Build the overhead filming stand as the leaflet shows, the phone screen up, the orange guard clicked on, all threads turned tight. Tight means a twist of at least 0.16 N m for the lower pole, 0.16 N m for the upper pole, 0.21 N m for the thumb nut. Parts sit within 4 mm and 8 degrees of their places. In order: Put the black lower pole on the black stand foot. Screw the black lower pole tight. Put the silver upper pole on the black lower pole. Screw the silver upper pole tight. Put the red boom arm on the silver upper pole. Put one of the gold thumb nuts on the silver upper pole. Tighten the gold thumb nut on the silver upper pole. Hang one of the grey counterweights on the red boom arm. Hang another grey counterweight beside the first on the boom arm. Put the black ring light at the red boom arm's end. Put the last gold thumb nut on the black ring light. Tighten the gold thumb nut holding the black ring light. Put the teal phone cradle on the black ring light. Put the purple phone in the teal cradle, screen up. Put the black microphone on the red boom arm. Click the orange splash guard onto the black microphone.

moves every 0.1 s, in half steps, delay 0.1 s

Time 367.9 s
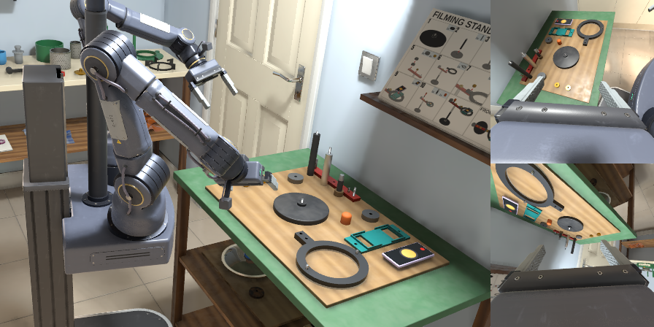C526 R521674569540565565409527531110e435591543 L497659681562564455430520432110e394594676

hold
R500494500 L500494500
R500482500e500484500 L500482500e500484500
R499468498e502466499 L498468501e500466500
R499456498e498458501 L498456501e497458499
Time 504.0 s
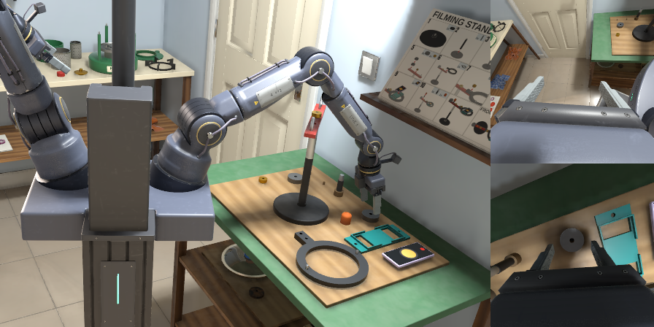C526 R621722640523597507528500404073e555608625 L375634665554564554556520419110e362569563

R502514499
R504530500
R507536502
R507534502
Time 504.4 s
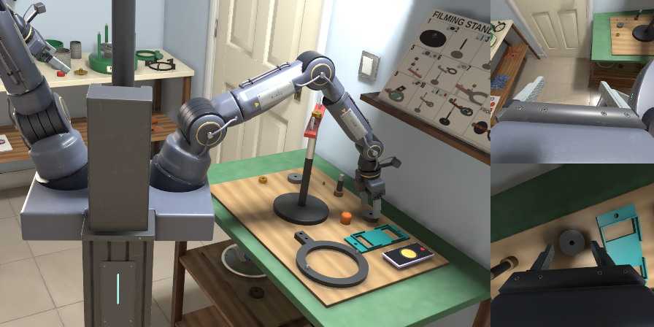C526 R622727641523597507528500404073e557613625 L375634665554564554556520419110e362569563

R504522500
R500514500
R500504500
R500500500
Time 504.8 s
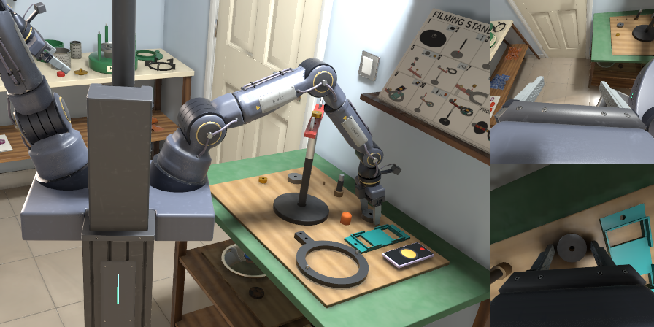C526 R623731641523597507528500404073e559616626 L375634665554564554556520419110e362569563

hold
R497498499502500499460
R497498499502500499460
R499498498499500498460
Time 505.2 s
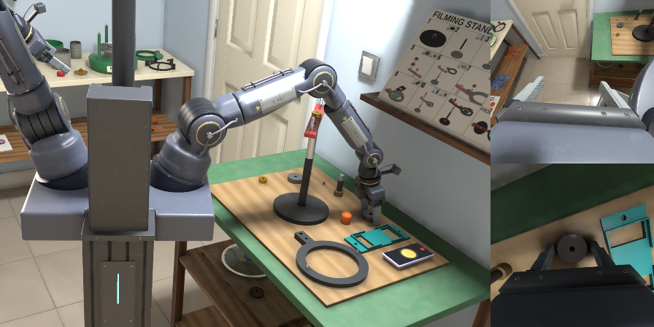C526 R623731641523597507528501404073e559616625 L375634665554564554556520419110e362569563

hold
R497498499500500500460
R497498499500500500460
R497498499500500500490
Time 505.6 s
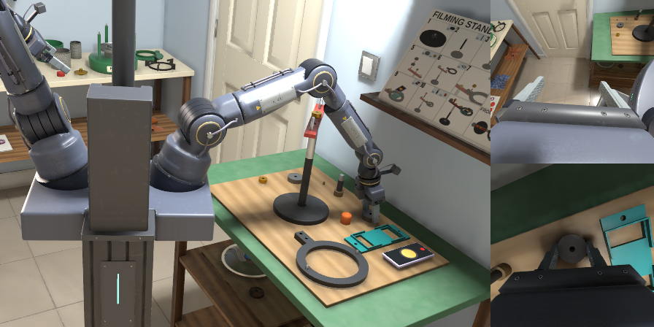C526 R623732641524597507528500404054e559616626 L375634665554564554556520419110e362569563

R497498499500500500490
R497498499500500500490
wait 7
R498496501
hold
hold
hold
R499476498
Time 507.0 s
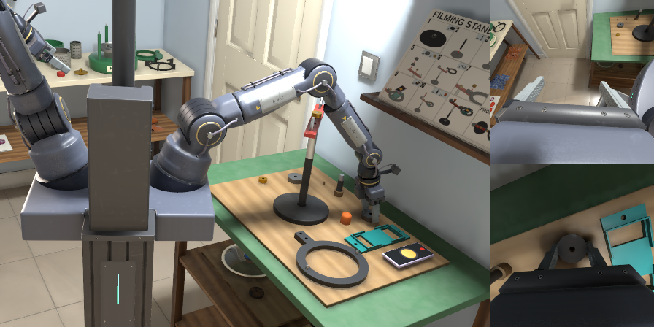C526 R623732641523597507528500404054e559616626 L375634665554564554556520419110e362569563

R496454495501500497500
R486430484502500495500
R473416472502500493500
R467408461501500491500
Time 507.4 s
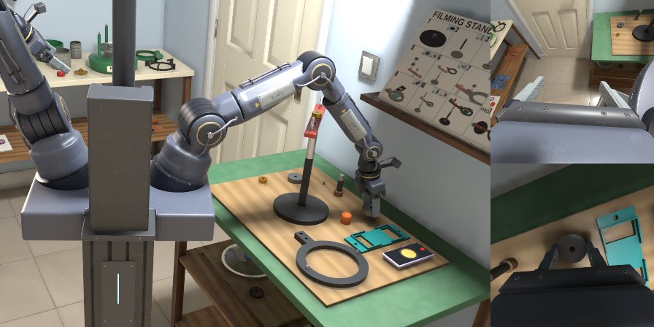C526 R621721639526596508528500404054e553604622 L375634665554564554556520419110e362569563

R464408454501500491500
R471406449502502493500
R479406450502502495500
R485404454500500496500
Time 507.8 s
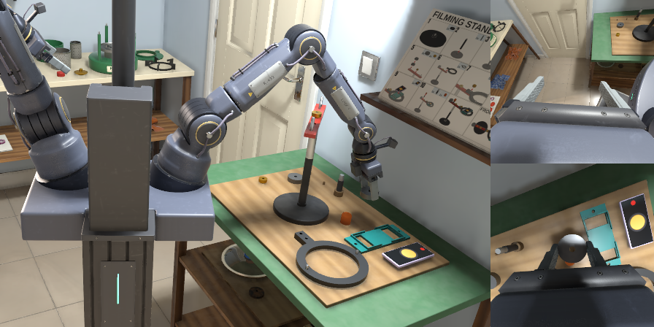C526 R615701629532594509527500404054e542587614 L375634665554564554556520419110e362569563

R491398459500500496500
R485398465
R475400473500502500500
R461404480
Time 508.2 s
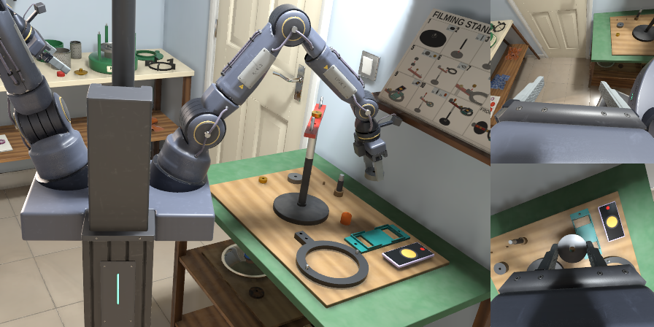C526 R612679621534594509527500404054e528575608 L375634665554564554556520419110e362569563

R446406486499502503500
R435410492500502504500
R428418497500502504500
R423424499498502505500
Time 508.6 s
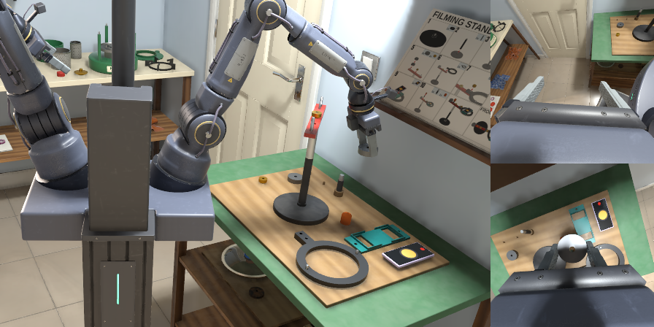C526 R600660618532594508526500403054e510566603 L375634665554564554556520419110e362569563

R421428499498502507500e417478477
R416430503500502506500
R413434502498502507500
R414442504498502507500
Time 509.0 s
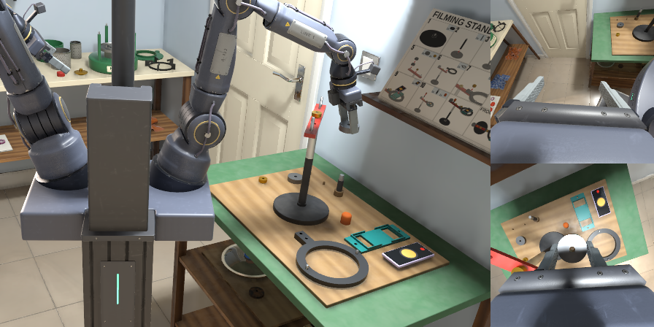C526 R582644618529596507524500403054e491562597 L375634665554564554556520419110e362569563

R425454504500502506500
R440474505500502506500
R456490503
R477498502
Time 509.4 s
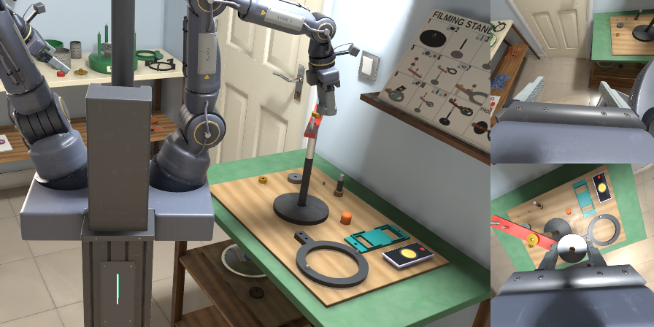C526 R567636619525597506523500403054e479562593 L375634665554564554556520419110e362569563

hold
hold
hold
hold
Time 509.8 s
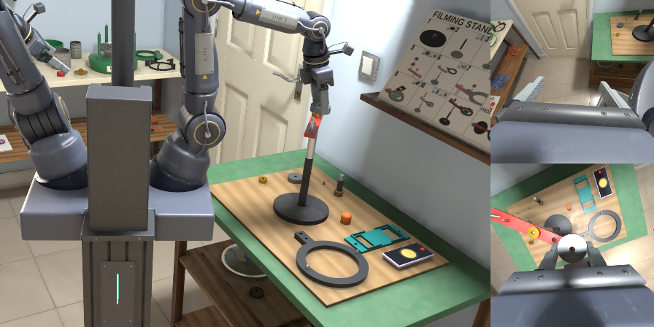C526 R565636619524597506523500403054e478563593 L375634665554564554556520419110e362569563

hold
R502500499
hold
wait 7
R490502497
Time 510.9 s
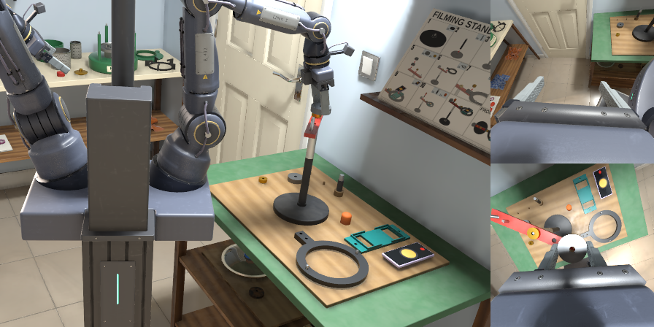C526 R565637619524597506523500403054e478563593 L375634665554564554556520419110e362569563

R482508496
R479510495501502502500e484500504
R481510494
R488508496
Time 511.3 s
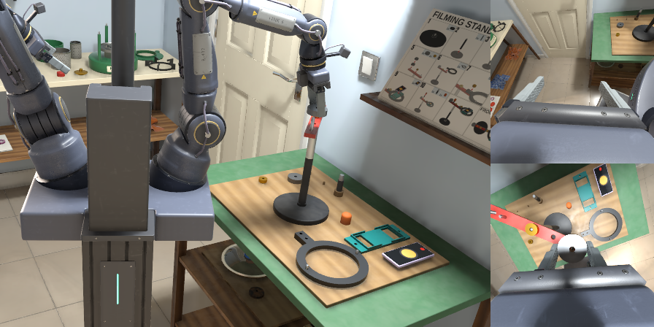C526 R562639618523597506522500402054e475563593 L375634665554564554556520419110e362568563

R496506500
R500506500
R500506500
R499504498
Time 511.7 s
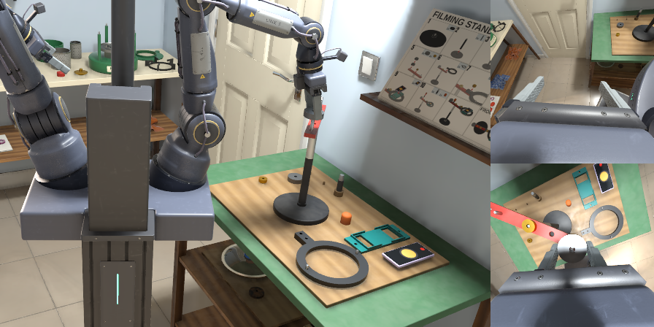C526 R561641618523597506522500402054e475563593 L375634665554564554556520419110e362568563

R499504498
hold
hold
R500498500
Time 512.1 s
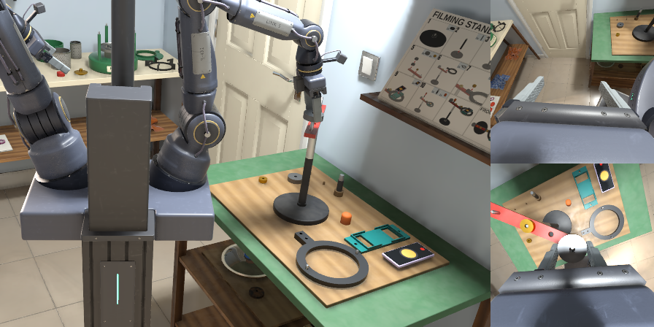C526 R561642618523597506522500402054e475563593 L375634665554564554556520419110e362568563

hold
R500500500
R499510498
R499522498
R500526500
R500526500
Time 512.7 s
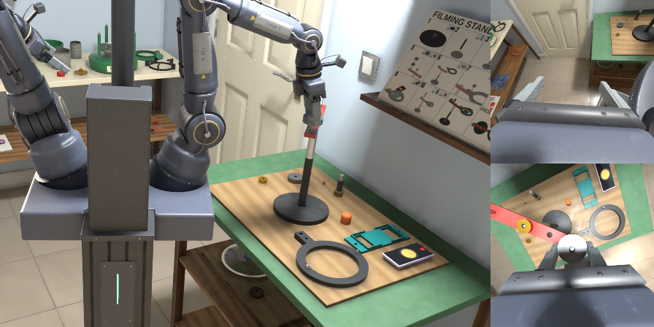C526 R561646618523597506522500402054e477562593 L375634665554564554556520419110e362568563

R499520498
R499516498
R499510498
R500506500
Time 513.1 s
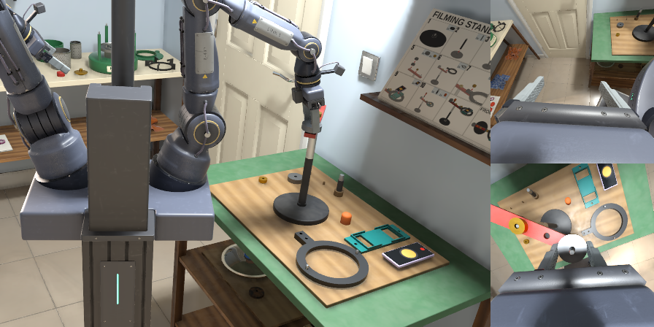C526 R561651618523597506522500402054e478562594 L375634665554564554556520419110e362568563

hold
hold
hold
R499498498500500500513
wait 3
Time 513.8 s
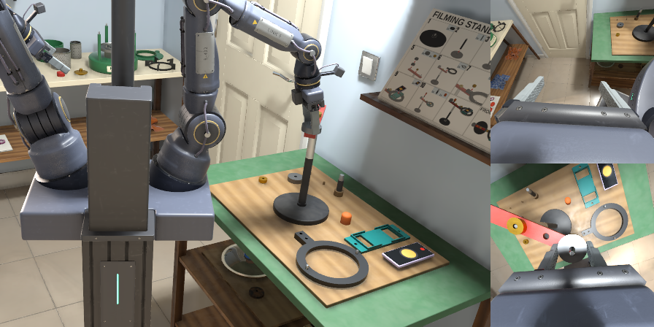C526 R561651618523597506522500402055e479562594 L375634665554564554556520419110e362568563

hold
R500500500
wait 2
R496472500500498500506
R485444501501494502500
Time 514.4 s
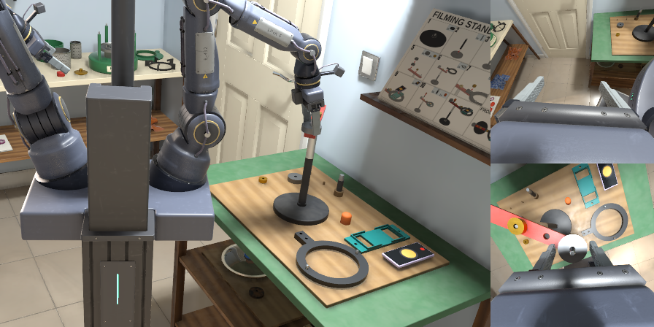C526 R561650618523597506522500402067e477562593 L375634665554564554556520419110e362568563

R459438517506488504500
R435452539507484508500
R427482563507482508500e465510479
R437512579507482508500e490504489
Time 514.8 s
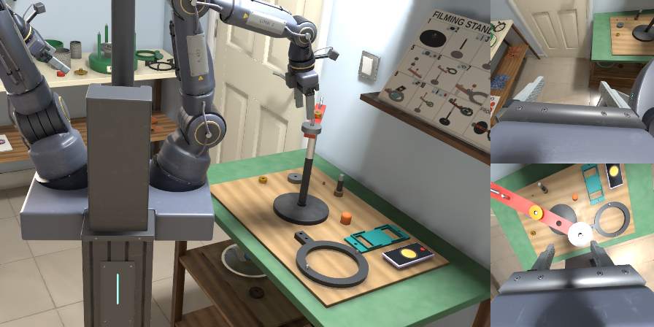C526 R550639624519597511531505405073e468564588 L375634665554564554556520419110e362569563

R453534588507480508500e519498495
R467548591507480508500e546492504
R476556592505480507500
R486558588504480505500
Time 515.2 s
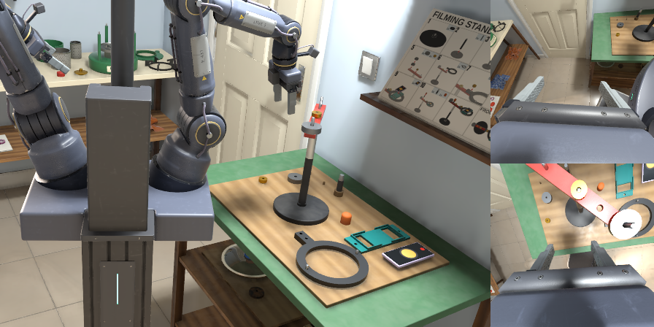C526 R540647643512598518545511411073e477563589 L375634665554564554556520419110e362569563

R496564587504480505500
R503568582501482504500
R510572579501484502500
R515576575502484499500
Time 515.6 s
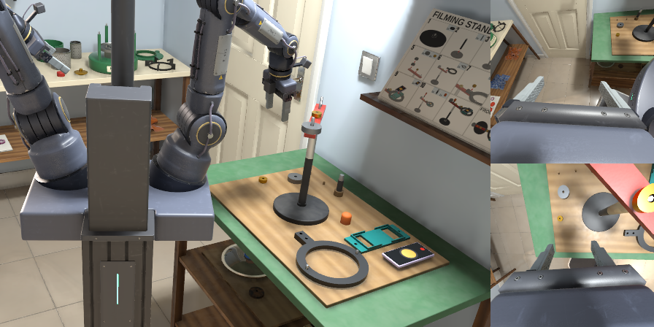C526 R539661662506598520556513418073e499563598 L375634665554564554556520419110e362569563

R520578567501484497500
R527582562501484497500
R533584556500486496500
R538586550501488491500
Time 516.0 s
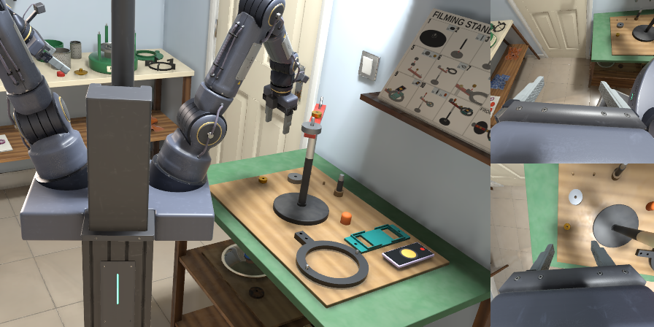C526 R544679676504598520566512426073e524573610 L375634665554564554556520419110e362569563

R542588544502490489500
R546590538502492489500
R548588533501492487500
R551590528503494484500e544560561
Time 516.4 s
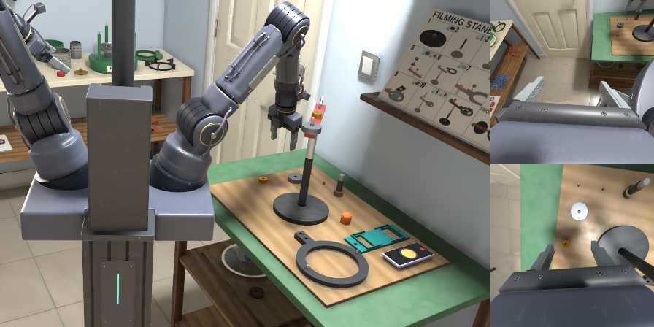C526 R553698686510597521572508431073e538585623 L375634665554564554556520419110e362569563

R549588524505494483500e531558561
R544580520505496485500
R534564517504496488500
R523544511503498490500
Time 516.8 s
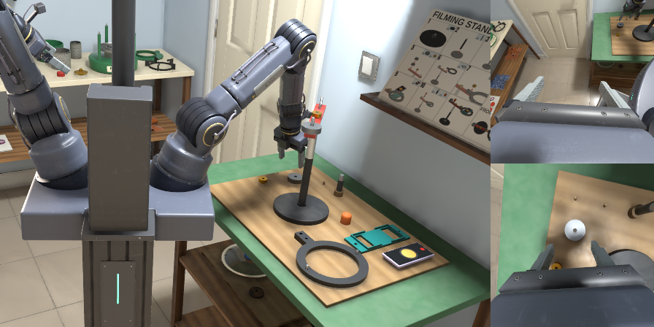C526 R563717692519595525575502434073e542597636 L375634665554564554556520419110e362569563

R514522503502500493500
hold
hold
hold
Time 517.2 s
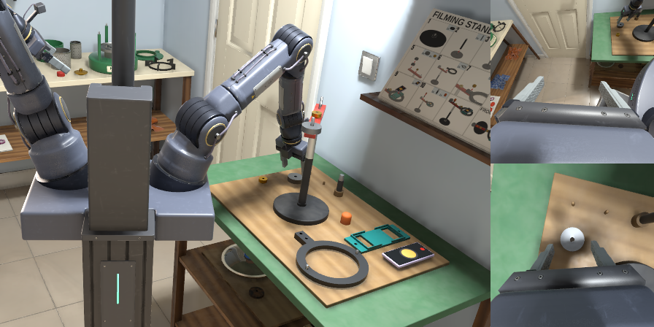C526 R565721693523594526576500434073e541599640 L375634665554564554556520419110e362569563

hold
hold
R499498496
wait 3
R503516503
R507532508
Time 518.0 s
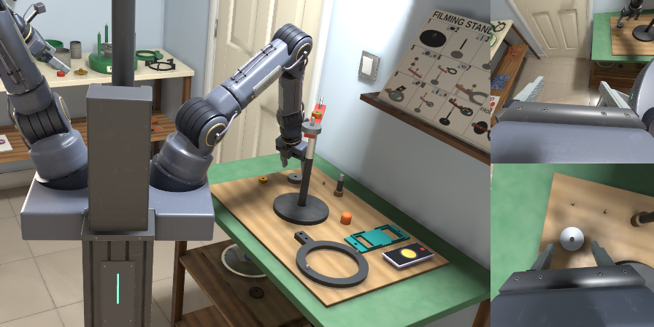C526 R565722693523594526576500434073e541600641 L375634665554564554556520419110e362569563

R509536507
R509532507502500499500
R507524506
R503514503
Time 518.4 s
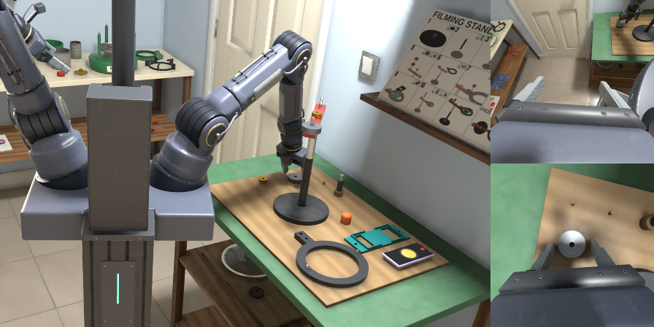C526 R567730695523594526576500435073e542606646 L375634665554564554556520419110e362569563

R500506500
hold
hold
R499498498500500500460
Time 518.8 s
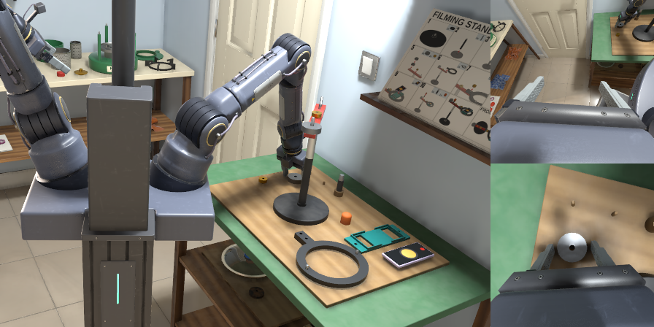C526 R567731696523594526576500435073e542607647 L375634665554564554556520419110e362569563

R501498497500500500460
R501498497500500500460
hold
hold
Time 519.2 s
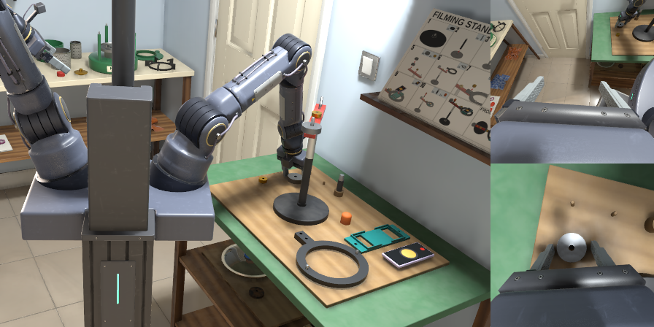C526 R568731696523594526576500435058e542607646 L375634665554564554556520419110e362569563

R499498498500500500460
R499498498500500500490
R499498498500500500490
R499498498500500500490
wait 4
R497476499
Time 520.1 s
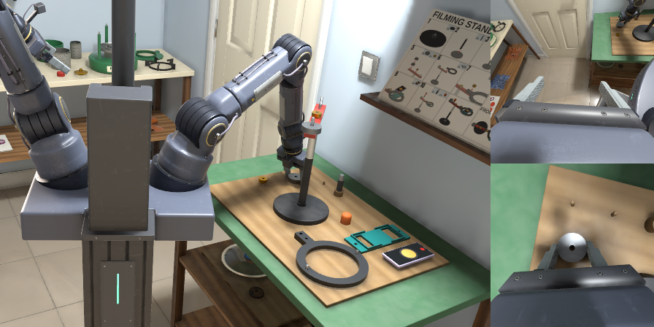C526 R568731696522594526576500435055e542607646 L375634665554564554556520419110e362569563

R494452496500504500500
R484426491501508502500e491448459
R472406487501512502500e483436449
R466396483501514502500e471428445
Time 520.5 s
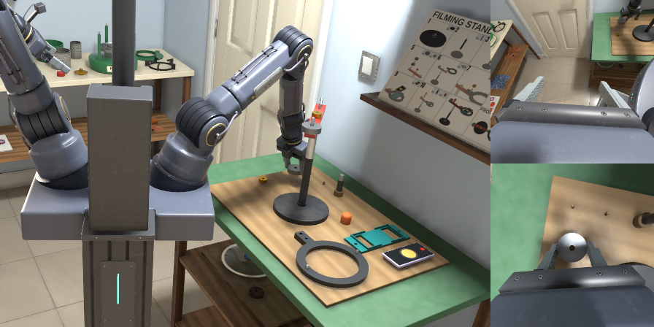C526 R565717694523594525572501430055e540596638 L375634665554564554556520419110e362569563

R460394478501514504500
R458394473501514504500
R459396470501514504500
R459394468502514506500
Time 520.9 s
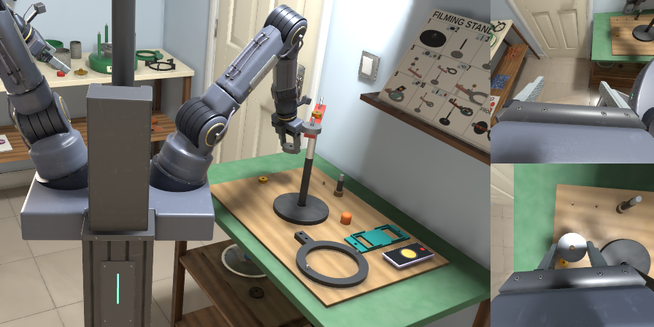C526 R556695689523594523564503423055e531581625 L375634665554564554556520419110e362569563

R461396463502514506500
R463398458501512504500
R466398453500512504500
R471402445500514504500
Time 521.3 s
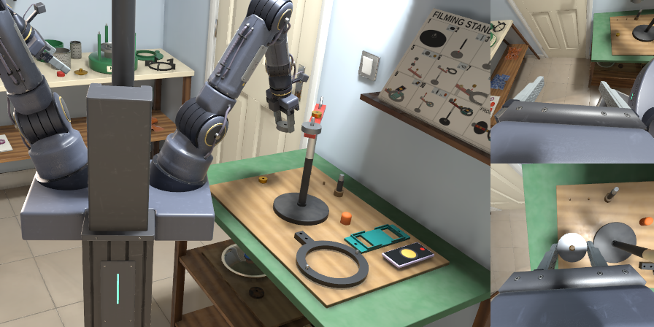C526 R548673680522595521556506417055e517569608 L375634665554564554556520419110e362569563

R477406438501514504500
R486412428501512504500
R496416420499514503500
R507426414498514501500
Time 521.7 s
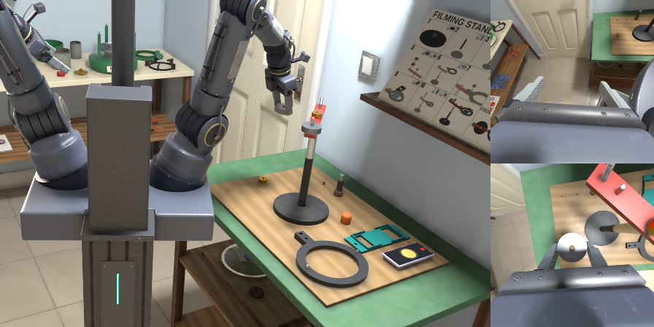C526 R545653665522596519547507412055e499564591 L375634665554564554556520419110e362569563

R518434410497514499500e425498447
R529440404499516498500
R534448402499516496500
R541456402496516495500
